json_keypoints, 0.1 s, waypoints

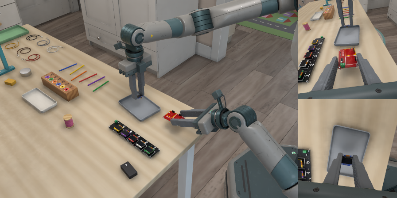R 715 62 826, -2 4 -100, -63 -77 -2, 26. L 539 188 824, 76 -46 -47, -53 -85 -1, 49. Camera 502 1021 1581, 14 -77 -62, -99 -14 -4
{"right": {"points": [716.6, 56.9, 945.7, 729.2, 80.1, 826.4, 699.9, 44.5, 825.3]}, "left": {"points": [448.4, 243.0, 880.0, 520.8, 158.3, 823.8, 557.2, 216.9, 824.6]}}

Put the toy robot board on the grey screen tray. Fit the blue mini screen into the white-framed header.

{"right": {"points": [687.4, 64.1, 989.7, 701.2, 91.3, 872.3, 685.7, 59.3, 868.5]}, "left": {"points": [496.2, 245.1, 919.6, 546.6, 152.6, 855.0, 589.1, 193.7, 856.4]}}
